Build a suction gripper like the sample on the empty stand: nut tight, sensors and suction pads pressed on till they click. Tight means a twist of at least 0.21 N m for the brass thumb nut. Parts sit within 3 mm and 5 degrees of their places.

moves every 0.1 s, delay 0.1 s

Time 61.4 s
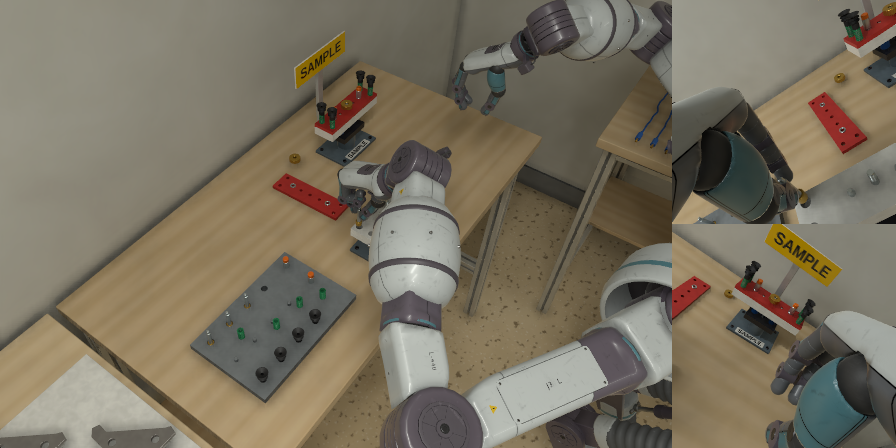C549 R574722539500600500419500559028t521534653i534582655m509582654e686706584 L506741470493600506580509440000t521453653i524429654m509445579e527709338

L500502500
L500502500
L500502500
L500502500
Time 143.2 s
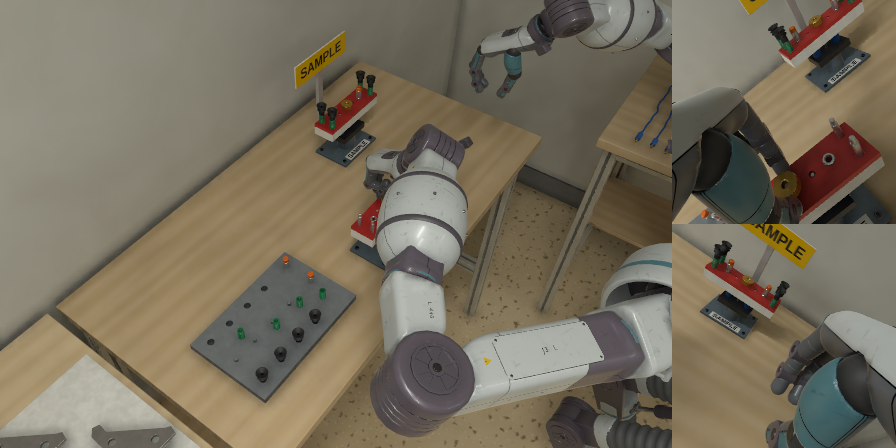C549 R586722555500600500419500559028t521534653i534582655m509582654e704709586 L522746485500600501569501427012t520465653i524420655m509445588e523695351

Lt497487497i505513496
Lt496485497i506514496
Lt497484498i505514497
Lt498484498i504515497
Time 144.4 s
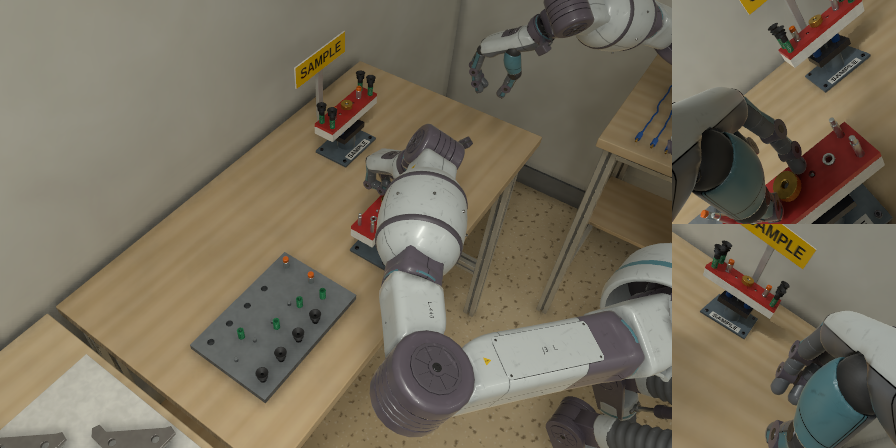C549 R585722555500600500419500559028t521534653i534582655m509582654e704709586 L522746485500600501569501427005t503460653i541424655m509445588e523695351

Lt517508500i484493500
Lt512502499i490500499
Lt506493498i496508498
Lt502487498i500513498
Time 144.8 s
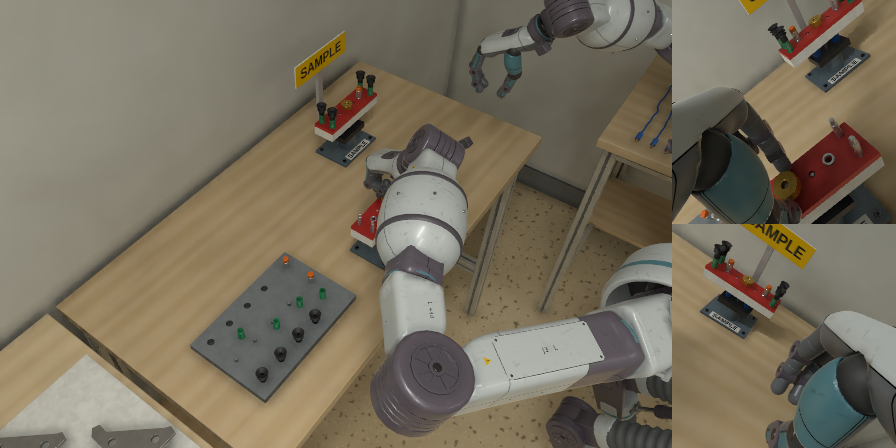C549 R586722555500600500419500559028t521534653i534582655m509582654e704709586 L522746485500600501569501427016t521468653i524417655m509445588e523695351

Lt499487498i502514498
Lt498488498i502513497
Lt497488497i503513496
Lt497487497i504513496
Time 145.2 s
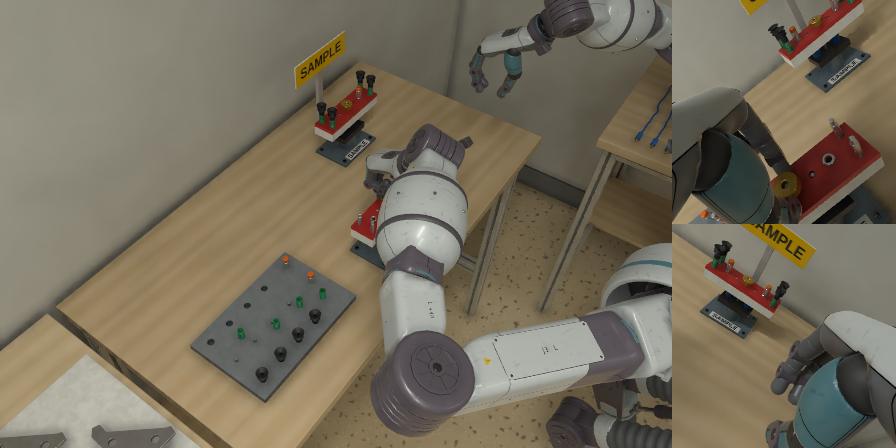C549 R586722555500600500419500559028t521534653i534582655m509582654e704709586 L522746485500600502569501427012t519465653i524421655m509445588e523695351

Lt497486497i506513496
Lt497485498i506514497
Lt497484498i504515497
Lt498484499i502515497
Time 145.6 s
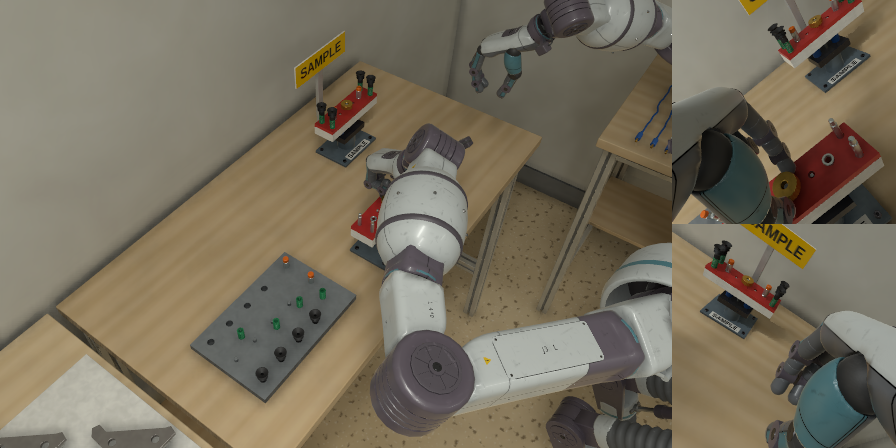C549 R586722555500600500419500559028t521534653i534582655m509582654e704709586 L522746485500600501569501427008t512462653i533423655m509445588e523695351

Lt500484498i501515496
Lt496496500i504504500
Lt496499500i504501500
Lt495502500i504498500
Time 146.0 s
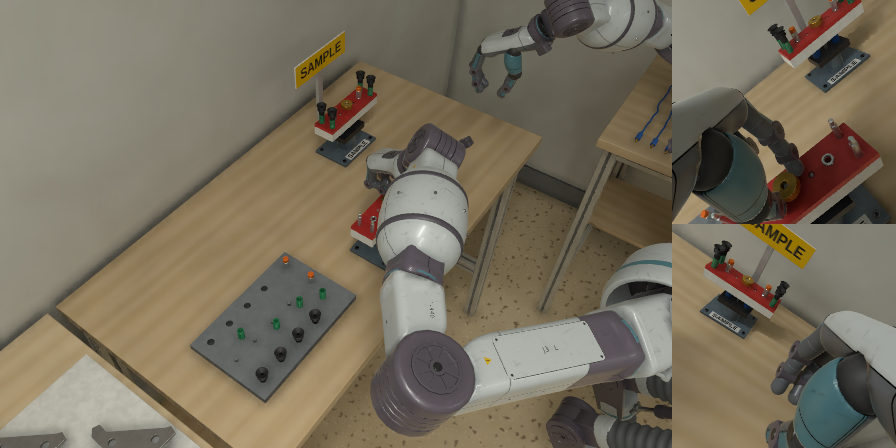C549 R586722555500600500419500559028t521534653i534582655m509582654e704709586 L522746485500600501569501427001t504457653i540428656m509445588e523695351

Lt498504500i501496499
Lt505508500i495493500
Lt513510500i488491500
Lt517509500i484492500
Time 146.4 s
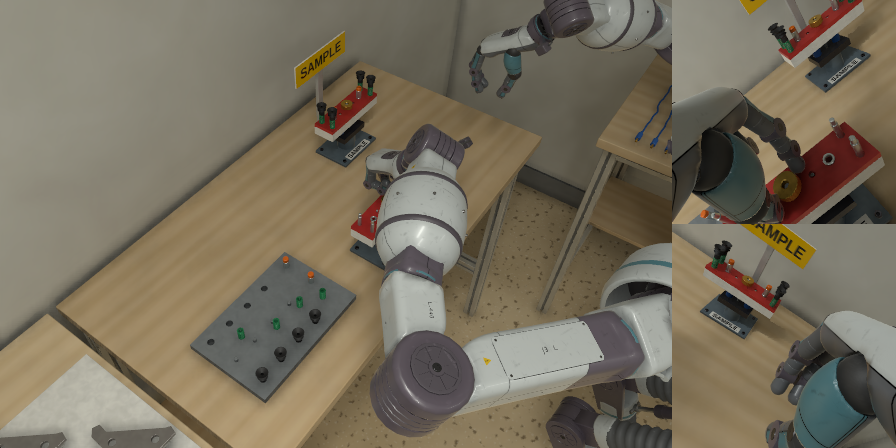C549 R586722555500600500419500559028t521534653i534582655m509582654e704709586 L522746485500600501569501427009t505463653i539422655m509445588e523695351

Lt514504499i487497499
Lt508496499i493504499
Lt504489498i499511498
Lt502486498i501514498
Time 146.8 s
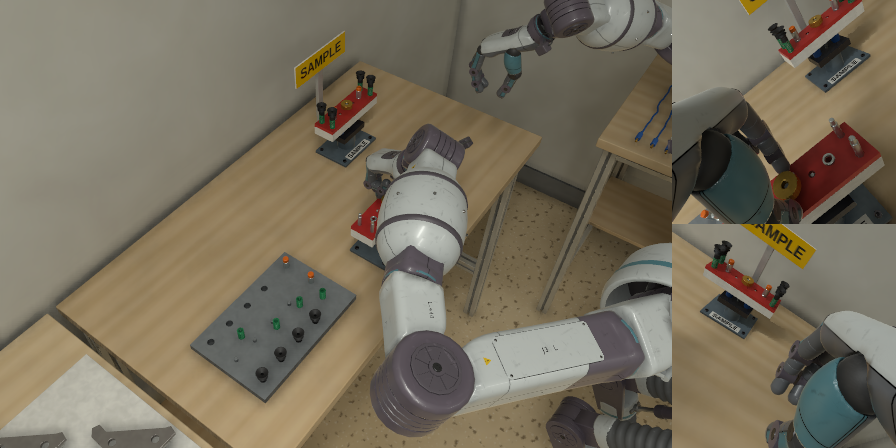C549 R586722555500600500419500559028t521534653i534582655m509582654e704709586 L522746485500600501569501427014t521466652i523419654m509445588e523695351

Lt499488498i502513498
Lt498488497i503513497
Lt497487497i505513496
Lt496486497i505513496
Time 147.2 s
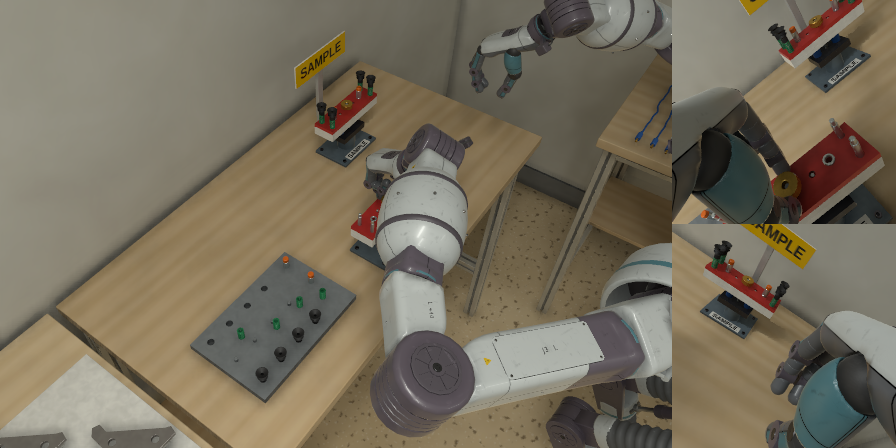C549 R586722555500600500419500559028t521534653i534582655m509582654e704709586 L522746485500600502569501427012t519465653i525421655m509445588e523695351

Lt496485497i505514496
Lt497484498i505514497
Lt498484498i504515497
Lt500484499i502515497
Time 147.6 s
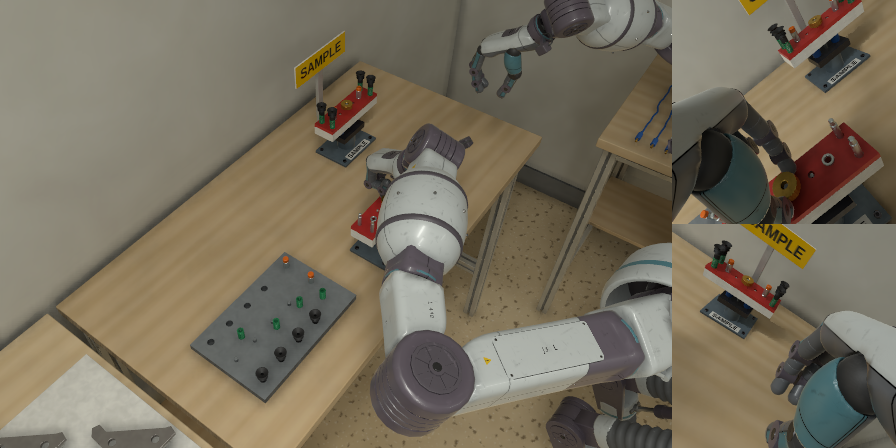C549 R586722555500600500419500559028t521534653i534582655m509582654e704709586 L522746485500600501569501427006t510461653i534424655m509445588e523695351

Lt502485498i500515496
Lt496498500i503502500
Lt495501500i504499500
Lt496503500i503497500
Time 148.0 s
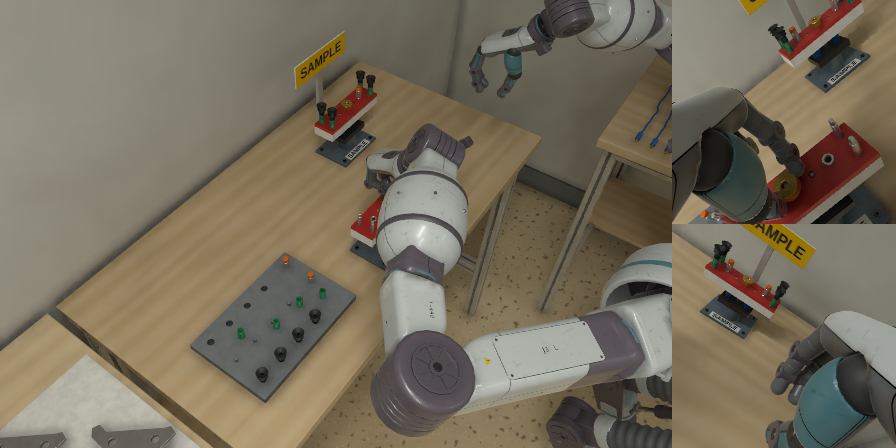C549 R586722555500600500419500559028t521534653i534582655m509582654e704709586 L522746485500600501569501427000t504457653i540428655m509445588e523695351

Lt502506500i499494500
Lt510509500i491491500
Lt516510500i484491500
Lt516507500i485494500
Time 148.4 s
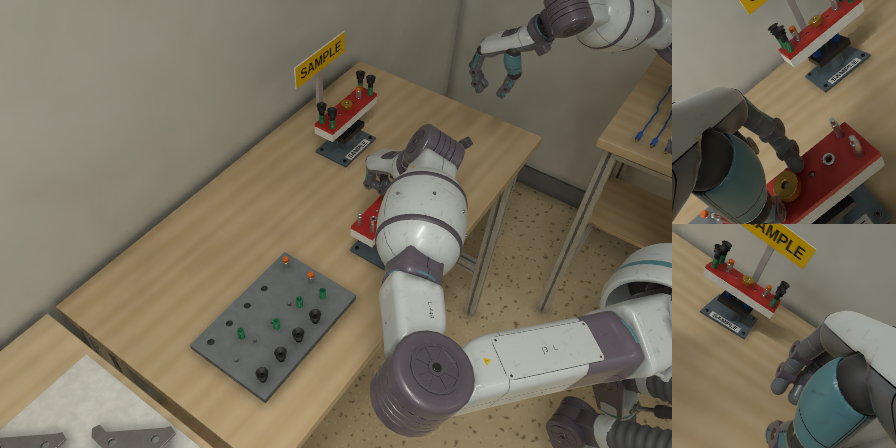C549 R586722555500600500419500559028t521534653i534582655m509582654e704709586 L522746485500600501569501427012t509464653i536420655m509445588e523695351

Lt510500499i491501499
Lt505492498i497509498
Lt502486498i500514498
Lt499487498i502513498
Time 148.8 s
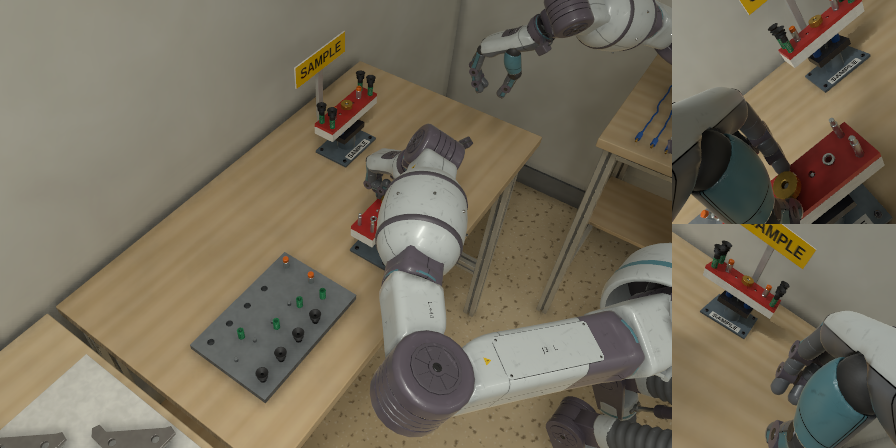C549 R586722555500600500419500559028t521534653i534582655m509582654e704709586 L522746485500600501569501427013t521466652i524420655m509445588e523695351

Lt498488498
Lt497487497i504513496
Lt497487497i505513496
Lt496486497i505514496
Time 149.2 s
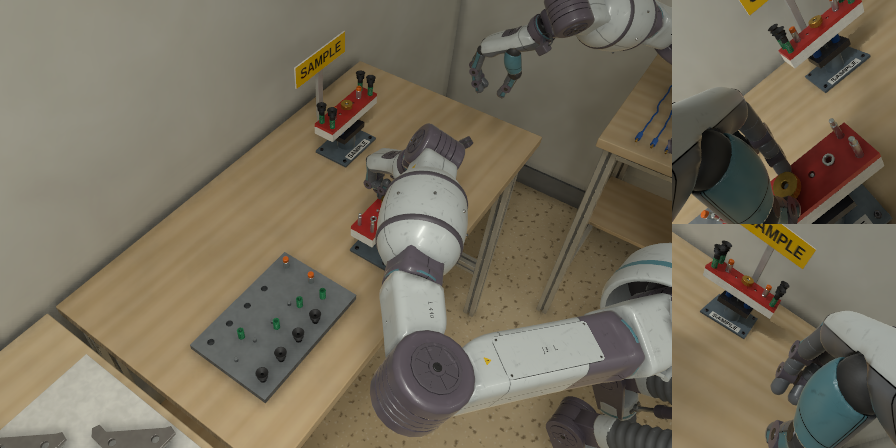C549 R586722555500600500419500559028t521534653i534582655m509582654e704709586 L522746485500600501569501427011t518465653i526421655m509445588e523695351

Lt497485498i505514497
Lt498484498i504515496
Lt499484498i503515496
Lt500484498i500515496
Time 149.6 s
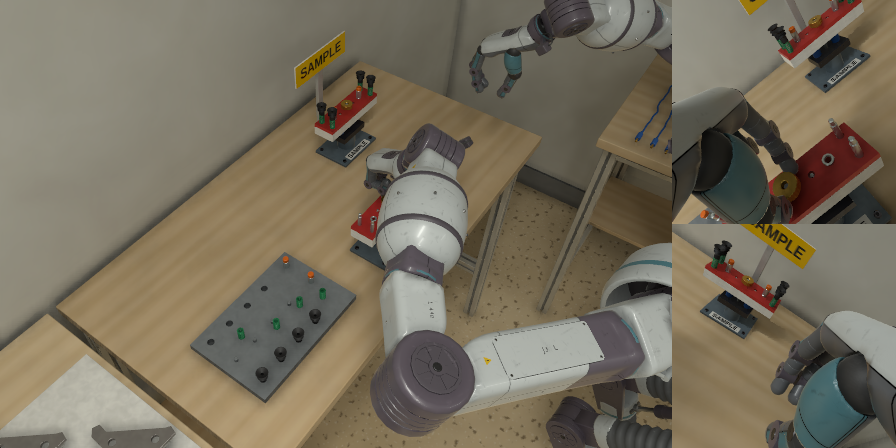C549 R586722555500600500419500559028t521534653i534582655m509582654e704709586 L522746485500600501569501427005t509460653i536425655m509445588e523695351

Lt496497500i503503500
Lt496500500i504500500
Lt495502500i504498500
Lt499504500i500496500
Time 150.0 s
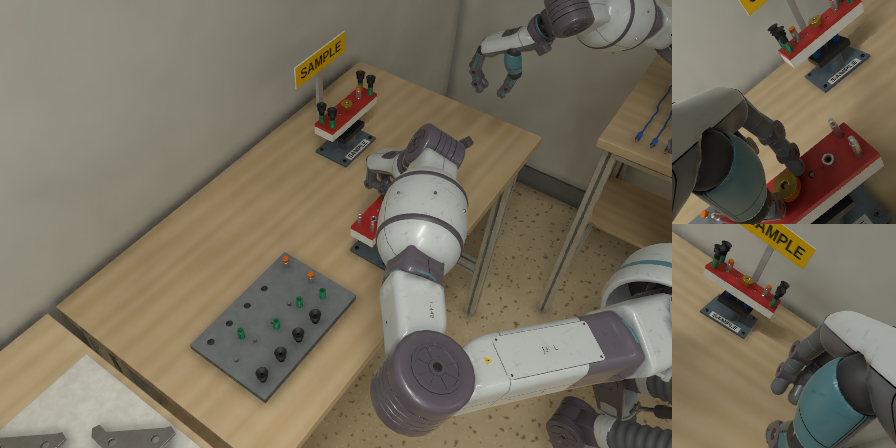C549 R586722555500600500419500559028t521534653i534582655m509582654e704709586 L522746485500600501569501427001t503458653i541427655m509445588e523695351

Lt507508500i494492500
Lt515510500i487491500
Lt517509500i484492500
Lt512503500i488498500
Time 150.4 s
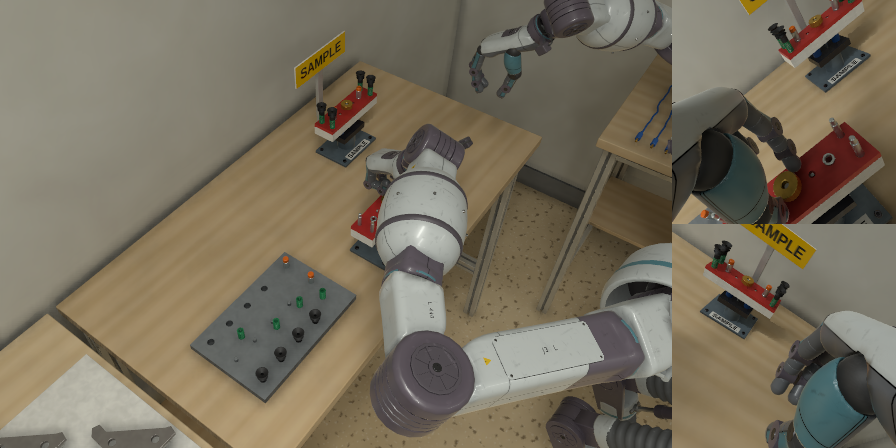C549 R586722555500600500419500559028t521534653i534582655m509582654e704709586 L522746485500600501569501427014t512466653i532418655m509445588e523695351

Lt506495499i494506499
Lt503488498i499513498
Lt502486497i501514497
Lt499488497i503513497
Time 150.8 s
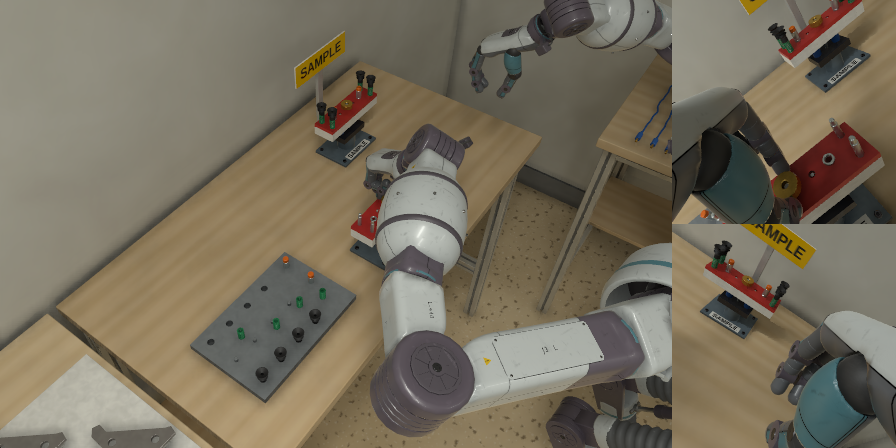C549 R586722555500600500419500559028t521534653i534582655m509582654e704709586 L522746485500600501569501427013t521466653i523420655m509445588e523695351

Lt498488498
Lt497487498i505513497
Lt496486497i505513496
Lt496485497i506514496
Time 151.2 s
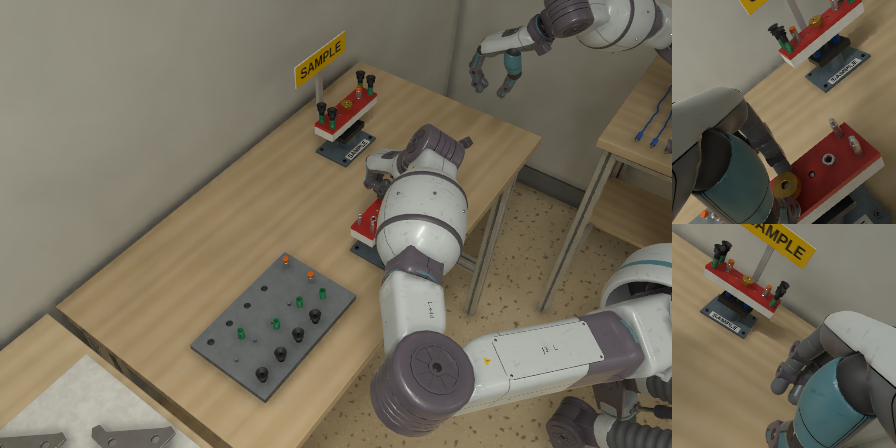C549 R586722555500600500419500559028t521534653i534582655m509582654e704709586 L522746485500600501569501427011t517464653i527421655m509445588e523695351

Lt497484498i505515497
Lt498484499i503515497
Lt500484498i501515496
Lt502485498i499514496
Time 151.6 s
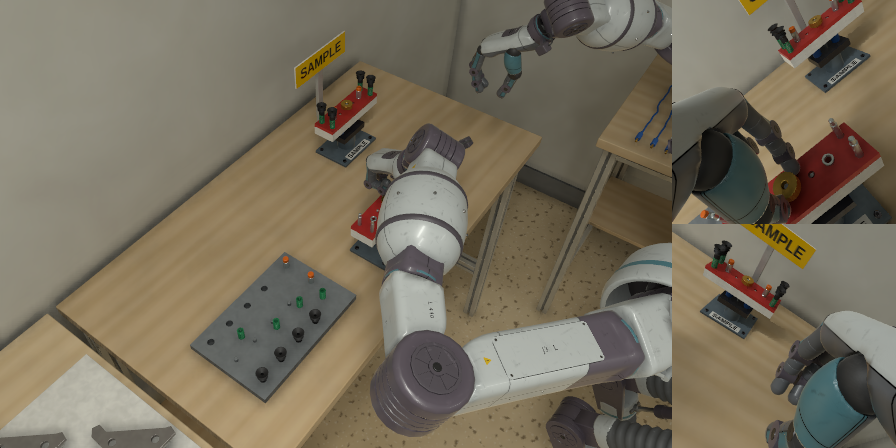C549 R586722555500600500419500559028t521534653i534582655m509582654e704709586 L522746485500600501569501427003t507459653i536426656m509445588e523695351

Lt496499500i503501500
Lt495502500i505498500
Lt497503500i503497500
Lt503507500i497494500
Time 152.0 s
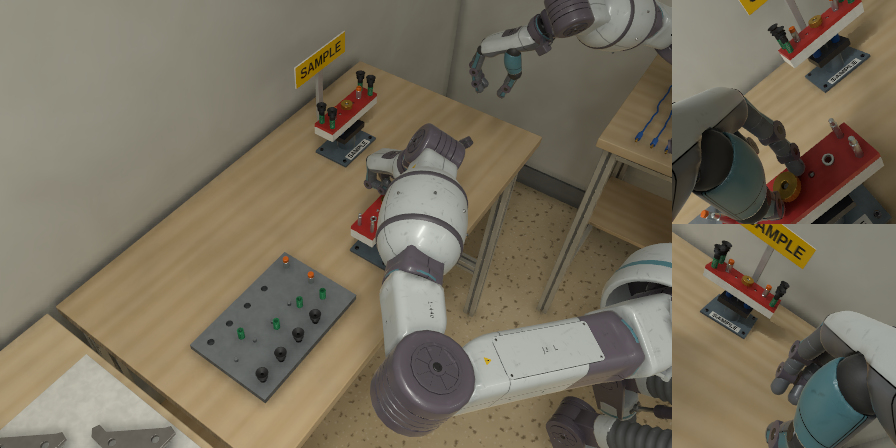C549 R586722555500600500419500559028t521534653i534582655m509582654e704709586 L522746485500600501569501427002t502458653i542427655m509445588e523695351

Lt511510500i489491500
Lt517510500i484491500
Lt515505500i486495500
Lt509498499i492503499
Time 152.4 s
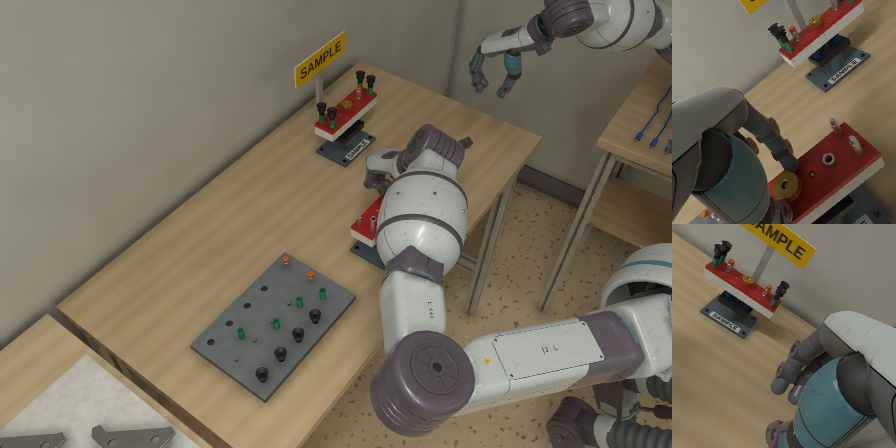C549 R586722555500600500419500559028t521534653i534582655m509582654e704709586 L522746485500600501569501427017t516468653i529417655m509445588e523695351

Lt504490498i498510498
Lt502486497i501514497
Lt499487497i502513497
hold
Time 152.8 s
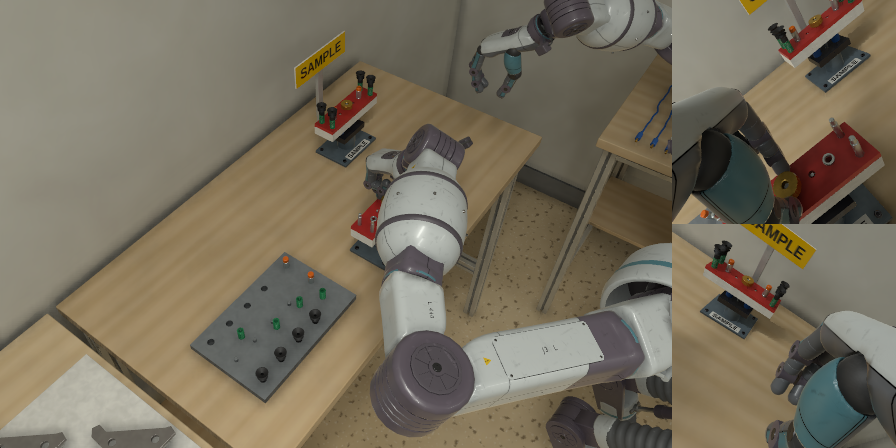C549 R586722555500600500419500559028t521534653i534582655m509582654e704709586 L522746485500600501569501427012t521465652i524420655m509445588e523695351

Lt497487498i504513497
Lt496486498i505513497
Lt496485498i506514497
Lt497484498i505515497
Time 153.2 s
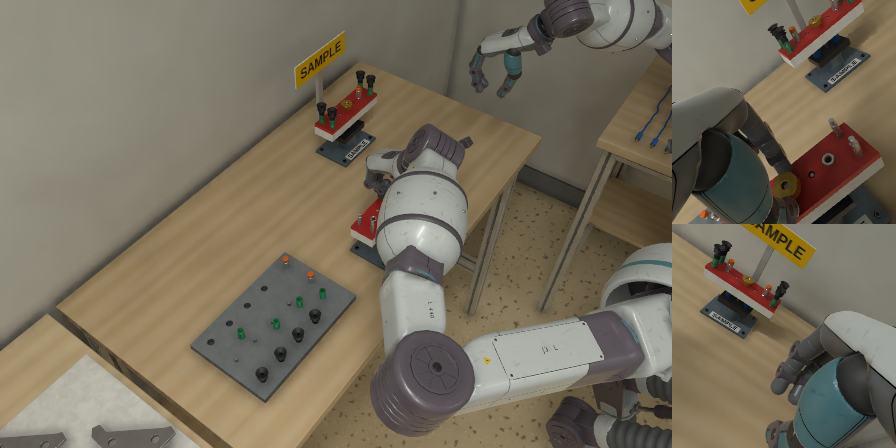C549 R586722555500600500419500559028t521534653i534582655m509582654e704709586 L522746485500600501569501427010t515464653i528421655m509445588e523695351

Lt498484498i504515497
Lt499484498i502515496
Lt501484498i500515496
Lt496497500i503503500
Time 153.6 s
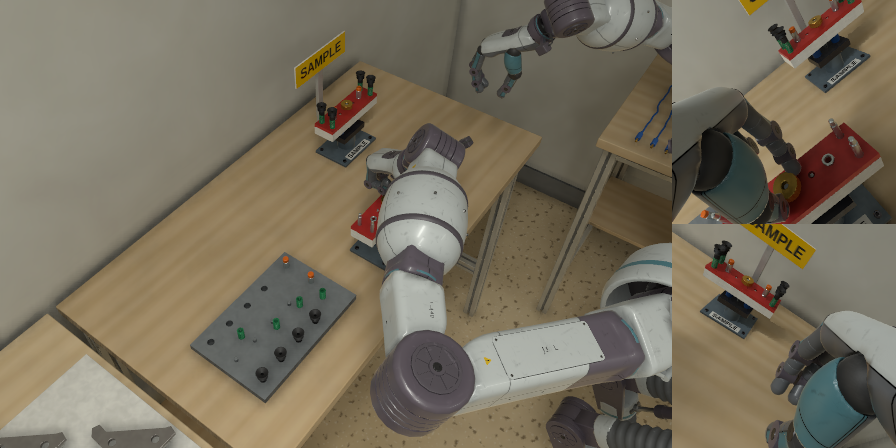C549 R586722555500600500419500559028t521534653i534582655m509582654e704709586 L522746485500600501569501427002t506458653i537427655m509445588e523695351

Lt495501500i504499500
Lt496502500i504498500
Lt501505500i500495500
Lt509509500i493492500
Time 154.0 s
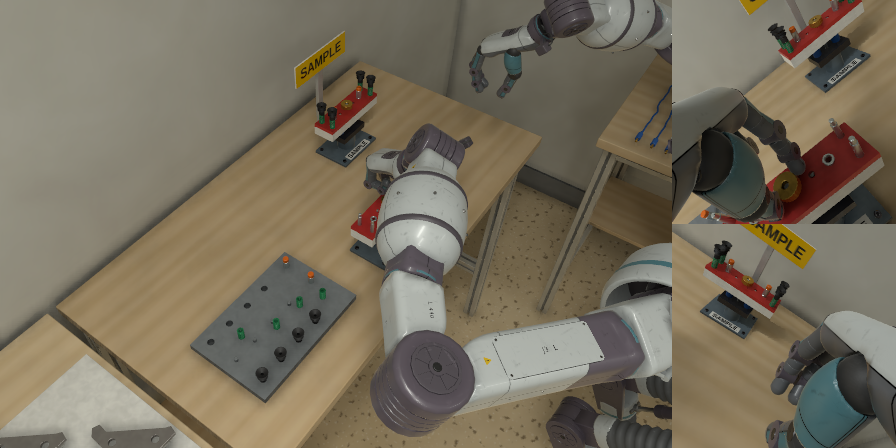C549 R585722555500600500419500559028t521534653i534582655m509582654e704709586 L522746485500600501569501427003t501459653i542426655m509445588e523695351

Lt516510500i486491500
Lt516508499i484493499
Lt511502499i489499499
Lt506493499i496507499
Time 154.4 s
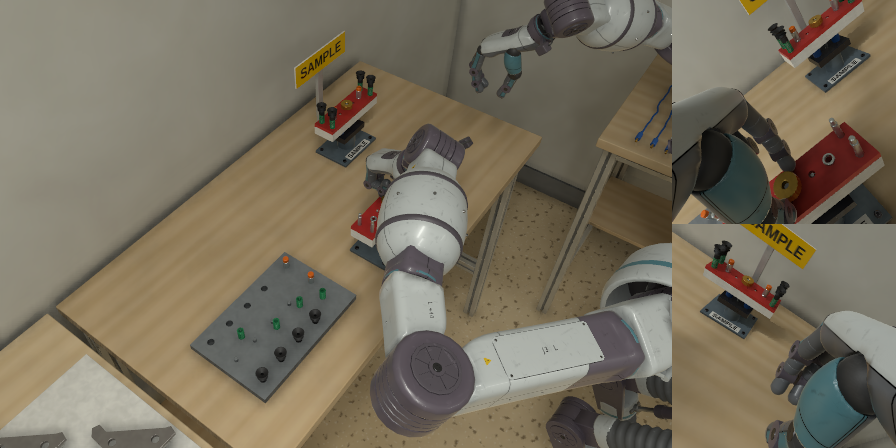C549 R586722555500600500419500559028t521534653i534582655m509582654e704709586 L522746485500600501569501427017t518468653i526416655m509445588e523695351

Lt503487498i500513498
Lt499487498i501514498
Li502513497
Lt497488497i503513496
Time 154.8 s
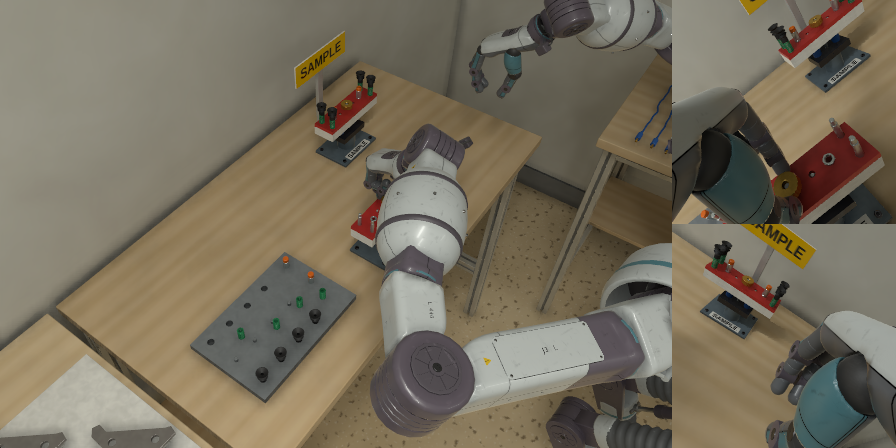C549 R586722555500600500419500559028t521534653i534582655m509582654e704709586 L522746485500600501569501427012t521465653i523420655m509445588e523695351

Lt497487497i505513496
Lt496486497i506513496
Lt496484498i506514497
Lt497484498i504515497
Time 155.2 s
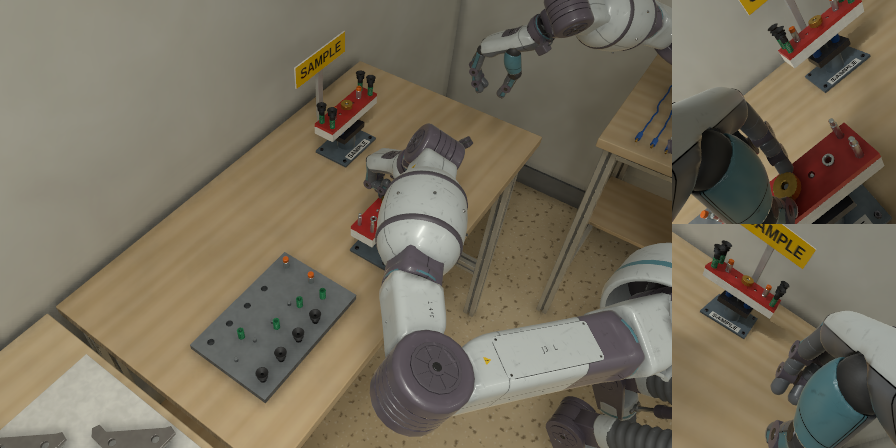C549 R586722555500600500419500559028t521534653i534582655m509582654e704709586 L522746485500600501569501427010t514463652i530422655m509445588e523695351

Lt499484498i503515497
Lt501484498i501515496
Lt496496500i503504499
Lt496499500i504500500
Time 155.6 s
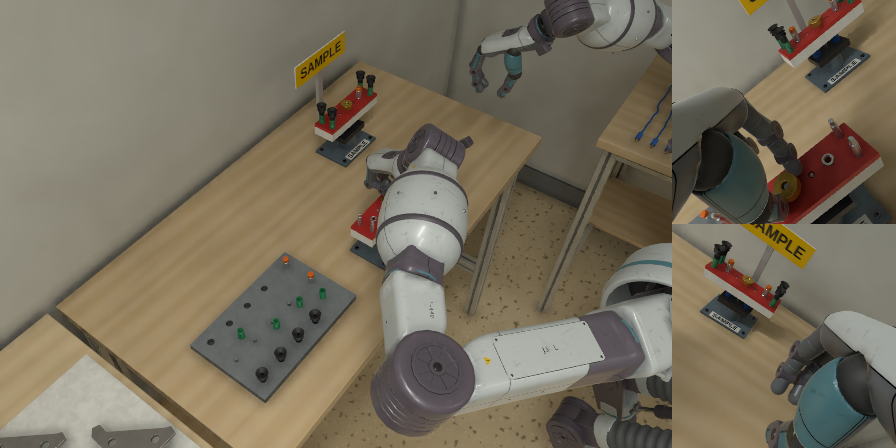C549 R586722555500600500419500559028t521534653i534582655m509582654e704709586 L522746485500600501569501427001t506458653i539428655m509445588e523695351

Lt495502500i504498500
Lt498503500i501497500
Lt505507500i495493500
Lt513510500i488491500
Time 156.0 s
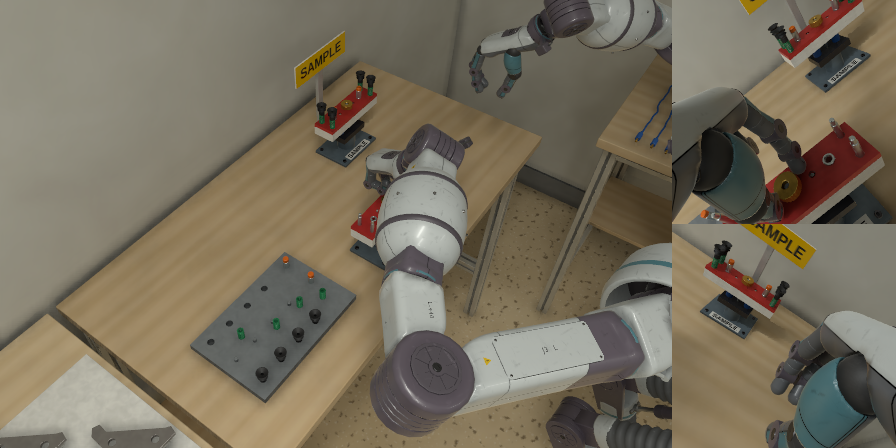C549 R585722555500600500419500559028t521534653i534582655m509582654e704709586 L522746485500600501569501427004t502460653i542425655m509445588e523695351

Lt517509500i484492500
Lt513505500i487497500
Lt508497499i494504499
Lt504489498i499511498
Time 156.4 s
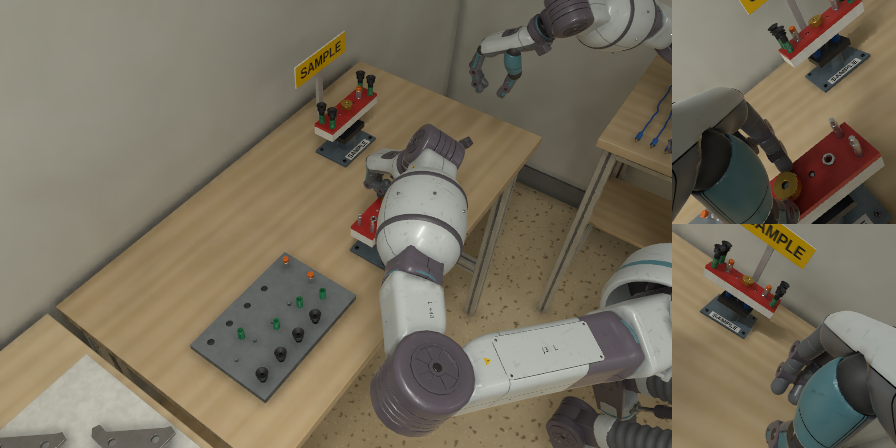C549 R586722555500600500419500559028t521534653i534582655m509582654e704709586 L522746485500600501569501427017t520468653i524417655m509445588e523695351

Lt502486497i501514497
Lt499487497
Lt498488497i503513497
Lt497487498i505513497
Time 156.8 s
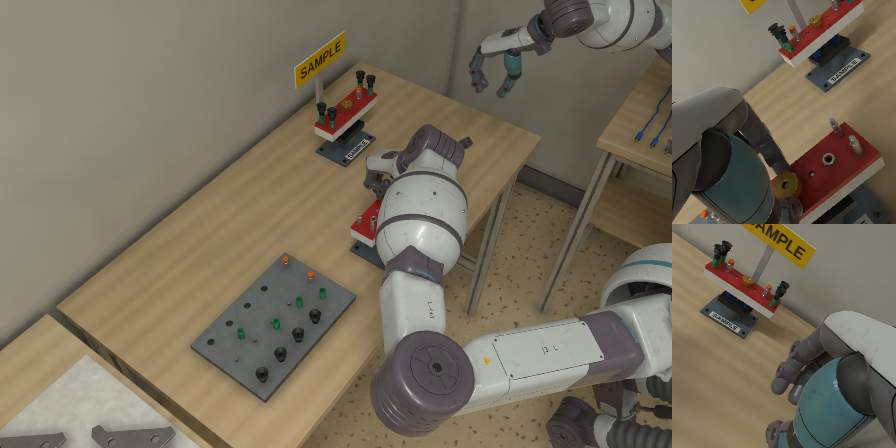C549 R586722555500600500419500559028t521534653i534582655m509582654e704709586 L522746485500600501569501427012t520465652i523420655m509445588e523695351

Lt496486498i505513497
Lt496485498i505514497
Lt497484497i505515496
Lt498484498i504515496
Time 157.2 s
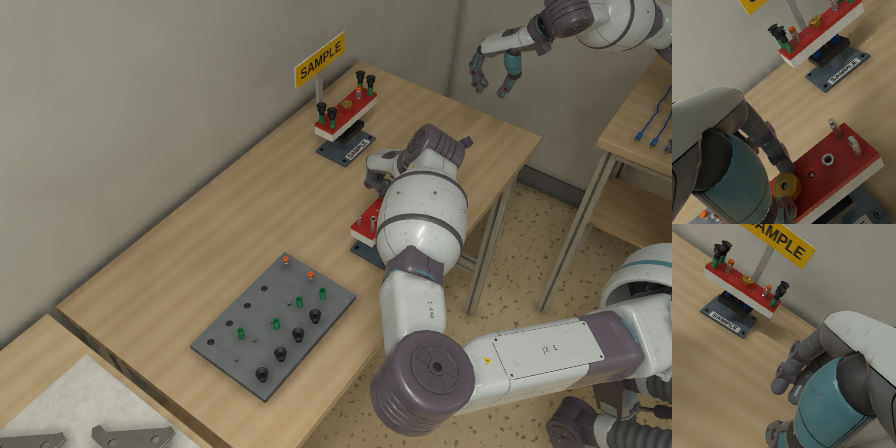C549 R586722555500600500419500559028t521534653i534582655m509582654e704709586 L522746485500600501569501427008t512462653i531422655m509445588e523695351

Lt500484498i502515496
Lt502485498i500514496
Lt496498500i503502500
Lt495502500i504499500
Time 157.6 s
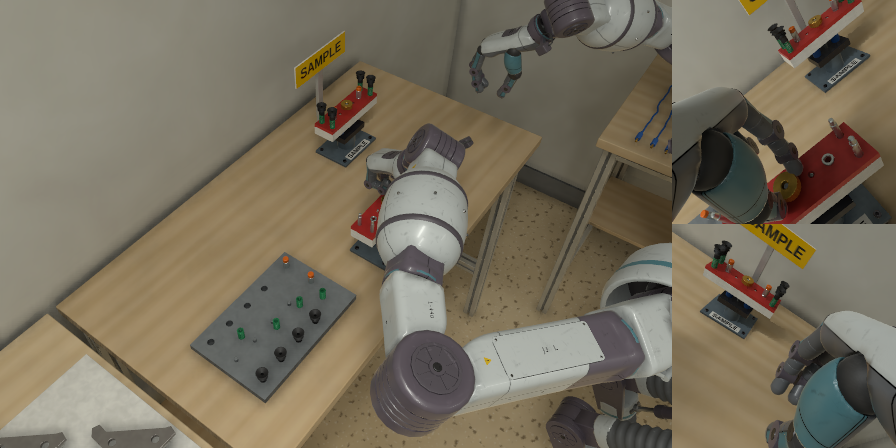C549 R586722555500600500419500559028t521534653i534582655m509582654e704709586 L522746485500600501569501427000t505457653i539428655m509445588e523695351

Lt496503500i503497500
Lt502506500i498494500
Lt510509500i491491500
Lt516510500i484491500
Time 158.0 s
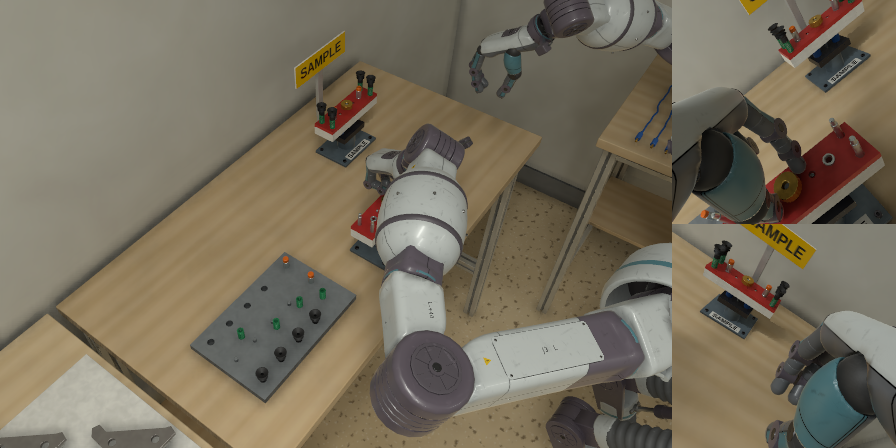C549 R585722555500600500419500559028t521534653i534582655m509582654e704709586 L522746485500600501569501427007t503461653i540423655m509445588e523695351

Lt516507500i485494500
Lt510500499i491501499
Lt505492499i497509499
Lt502486498i500514498
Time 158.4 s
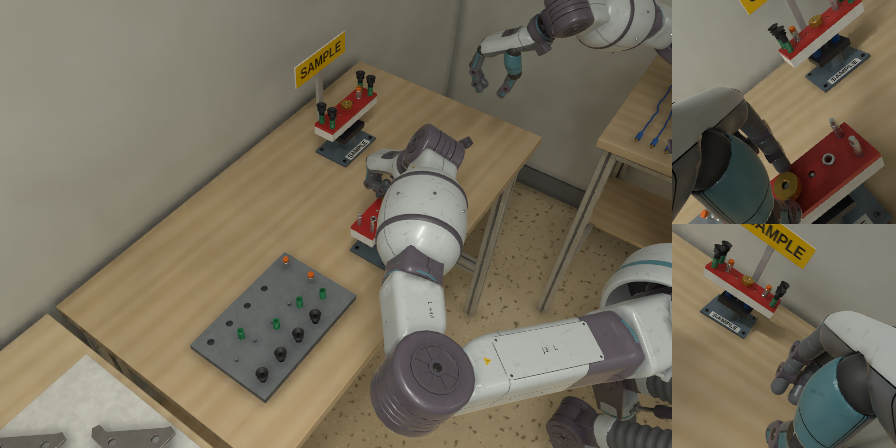C549 R586722555500600500419500559028t521534653i534582655m509582654e704709586 L522746485500600501569501427016t521467652i524418654m509445588e523695351

Lt499487498i502513498
Lt498488497
Lt497487497i504513497
Lt497487497i505513496
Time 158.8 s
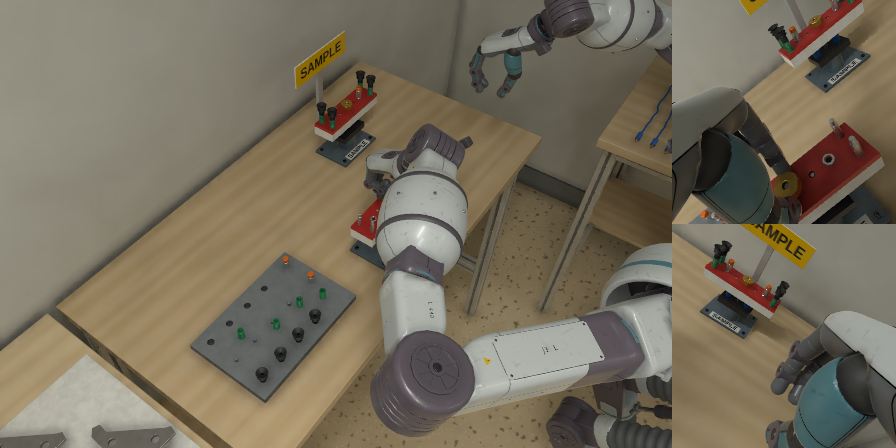C549 R586722555500600500419500559028t521534653i534582655m509582654e704709586 L522746485500600501569501427012t519465653i524420655m509445588e523695351

Lt496486497i505514496
Lt496485498i505514496
Lt497484498i504515496
Lt499483499i503515497
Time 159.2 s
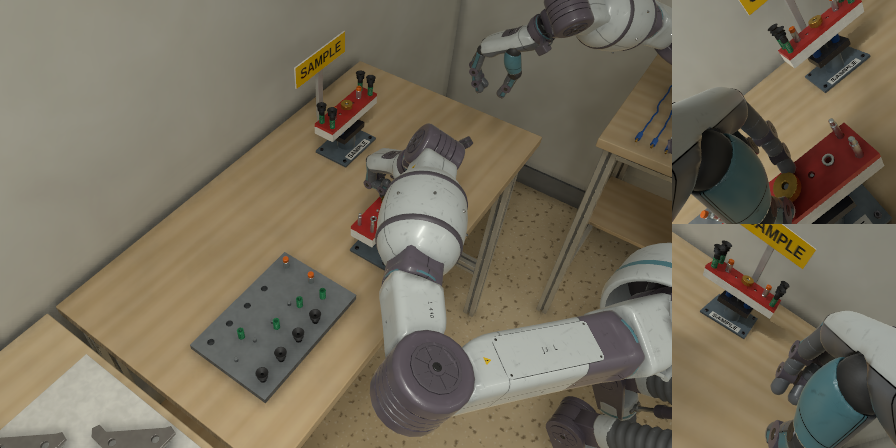C549 R586722555500600500419500559028t521534653i534582655m509582654e704709586 L522746485500600501569501427007t511462653i533423655m509445588e523695351

Li501515497
Lt496497500i503503500
Lt496500500i504500500
Lt495502500i504498500
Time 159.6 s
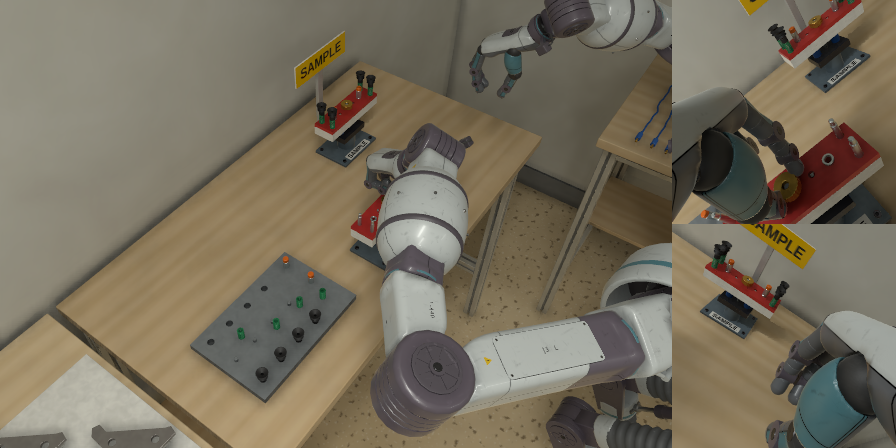C549 R586722555500600500419500559028t521534653i534582655m509582654e704709586 L522745485500600501569501427001t504457653i540428655m509445588e523695351

Lt500504500i501496500
Lt507508500i494492500
Lt514510500i486491500
Lt517509499i484492499
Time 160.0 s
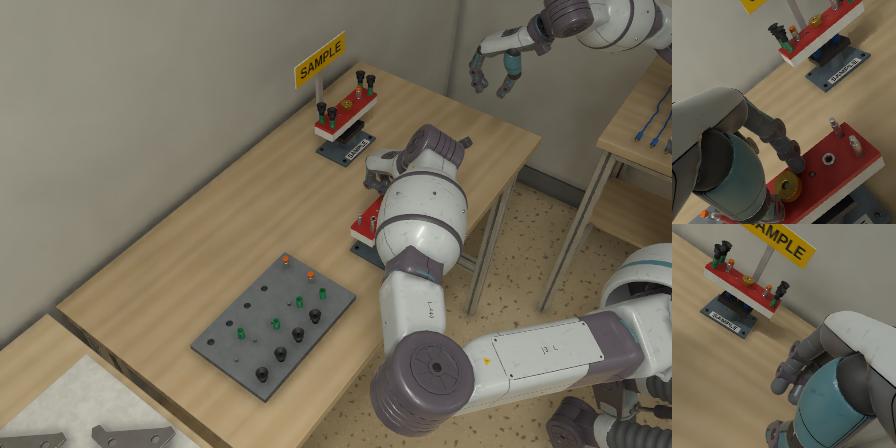C549 R586722555500600500419500559028t521534653i534582655m509582654e704709586 L522746485500600501569501427009t506463653i538421655m509445588e523695351

Lt512503499i488498499
Lt507495499i495506499
Lt503488498i499512498
Lt502486498i501514498
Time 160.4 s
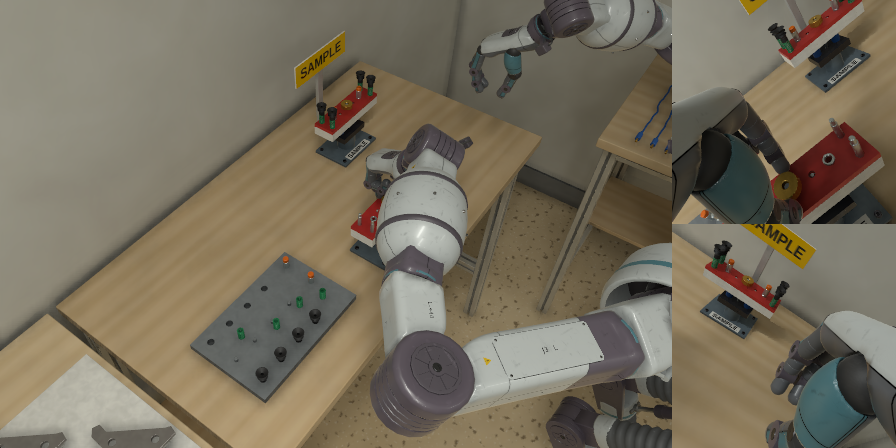C549 R586722555500600500419500559028t521534653i534582655m509582654e704709586 L522746485500600501569501427014t521466653i524419655m509445588e523695351

Lt498488497i502513497
Lt497488497i503513497
Lt497487497i505513496
Lt497486497i506513496
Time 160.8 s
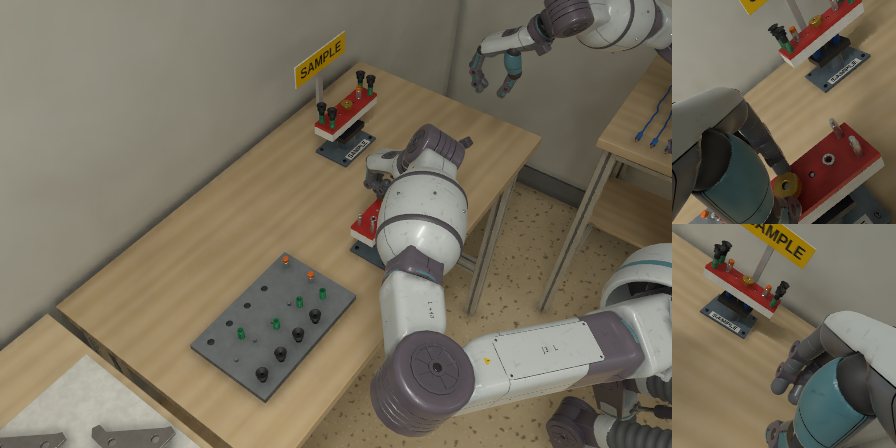C549 R586722555500600500419500559028t521534653i534582655m509582654e704709586 L522746485500600501569501427012t518465653i525421655m509445588e523695351

Lt496485498i506514497
Lt497484498i505514497
Lt498483498i503515497
Lt500484498i501515496
